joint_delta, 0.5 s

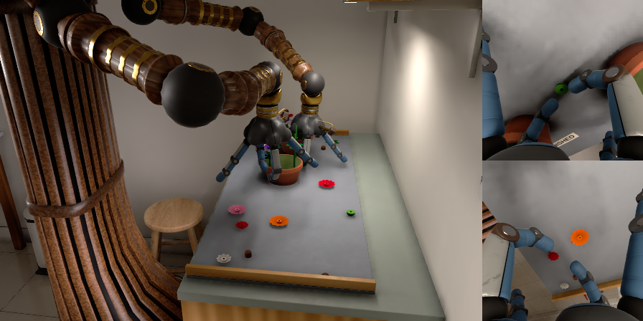R joints 41 78 -105 121 -108 83 -29, 532 -93 979, 0 0 -100, 38 -93 0, 44, tips 0 -32 163, 143 0 160, 0 32 163, -139 0 164. L joints 48 81 -116 98 -100 68 -35, 636 257 876, -7 -1 -100, 2 -100 0, 31, tips 0 26 163, 142 0 161, 0 -24 162, -144 0 160. Torso joints 447. Base. Camera 631 -1174 1511, -15 90 -41, 99 14 -3

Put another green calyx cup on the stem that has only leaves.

R647507430512465444389501t500500500i505500496m500500500r495500496 L500500501500501501500501t500499500i505500495m500499500r497500497 T499 B500500500
